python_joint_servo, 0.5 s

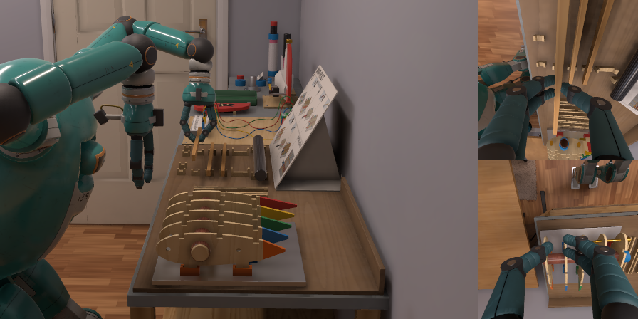R joints 131 111 -74 137 121 -98 -32, 315 -307 201, 0 0 -100, 0 100 0, 15, tips 0 -17 146, 12 15 147, -12 15 146. L joints 134 106 -101 127 -66 77 43, 387 298 118, -3 -20 -98, 100 0 -3, 4, tips 0 10 145, 12 -10 147, -12 -11 146. Torso joints 376. Base. Camera 504 -1585 628, 0 96 -29, 100 0 1
right.servo_j([2.285, 1.933, -1.297, 2.391, 2.120, -1.719, -0.562])
right.gripper.move(0.015)
right.move_thumb(0.000, -0.017, 0.146)
right.move_index(0.012, 0.015, 0.147)
right.move_middle(-0.012, 0.015, 0.146)
left.servo_j([2.332, 1.858, -1.769, 2.210, -1.148, 1.342, 0.758])
left.gripper.move(0.004)
left.move_thumb(0.000, 0.010, 0.145)
left.move_index(0.012, -0.010, 0.147)
left.move_middle(-0.012, -0.011, 0.146)
torso.move(0.376)
base.move(0.000, 0.000, 0.000)

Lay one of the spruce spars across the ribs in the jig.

right.servo_j([2.286, 1.934, -1.296, 2.391, 2.121, -1.719, -0.563])
right.move_thumb(0.000, -0.017, 0.145)
right.move_index(0.012, 0.015, 0.146)
right.move_middle(-0.012, 0.014, 0.146)
left.servo_j([2.457, 1.517, -1.781, 2.230, -1.077, 1.227, 1.096])
left.gripper.move(0.000)
left.move_thumb(0.000, -0.011, 0.133)
left.move_index(0.012, 0.008, 0.138)
left.move_middle(-0.012, 0.007, 0.138)
